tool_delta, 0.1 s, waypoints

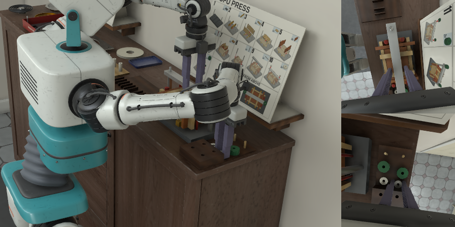R 198 894 1471, 0 100 0, 56 0 -83, 24. L 107 770 1678, 0 100 -1, 83 0 56, 41. Base. Camera 913, 2 46 89, 100 -5 0

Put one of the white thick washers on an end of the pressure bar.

R501498465501500500476 L504499482499501501500 B500500500
